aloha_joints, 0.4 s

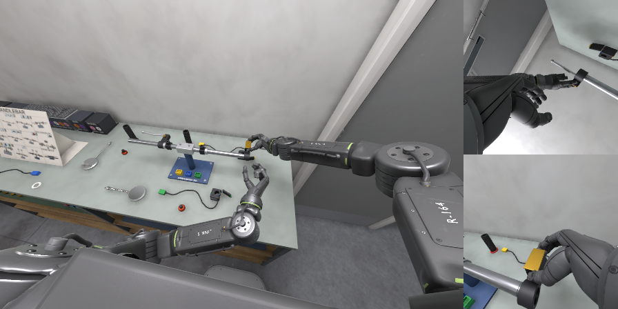R joints 83 21 -119 74 10 -7 149, 628 26 199, -2 74 -67, 100 2 0, 35, tips 12 13 104, 20 61 105, 5 61 105, -8 36 47, -18 35 43. L joints 14 16 -68 117 -65 -67 -31, 452 8 274, 85 49 17, -52 83 19, 24, tips 13 -21 104, 20 -57 106, 6 -57 105, -8 -34 56, -18 -33 50. Torso joints 913. Base. Head 11 50. Camera 130 14 719, 63 12 -76, 19 -98 0
[0.243, 0.286, -1.179, 2.034, -1.138, -1.171, -0.545, 0.29, 0.013, -0.021, 0.104, 0.020, -0.057, 0.106, 0.006, -0.057, 0.105, -0.008, -0.034, 0.056, -0.018, -0.033, 0.050, 1.450, 0.368, -2.076, 1.289, 0.167, -0.117, 2.593, 0.44, 0.012, 0.013, 0.104, 0.020, 0.061, 0.105, 0.005, 0.061, 0.105, -0.008, 0.036, 0.047, -0.018, 0.035, 0.043, 0.913, 0.000, 0.000, 0.000, 0.186, 0.868]

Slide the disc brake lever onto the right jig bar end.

[0.218, 0.205, -1.170, 1.835, -1.221, -1.182, -0.765, 0.29, 0.013, -0.020, 0.105, 0.020, -0.057, 0.106, 0.006, -0.057, 0.105, -0.008, -0.034, 0.056, -0.018, -0.033, 0.049, 1.455, 0.368, -2.080, 1.293, 0.170, -0.117, 2.594, 0.25, 0.019, 0.058, 0.084, 0.017, 0.038, 0.097, 0.004, 0.040, 0.096, -0.008, 0.036, 0.047, -0.018, 0.035, 0.043, 0.912, 0.000, 0.000, 0.000, 0.186, 0.868]
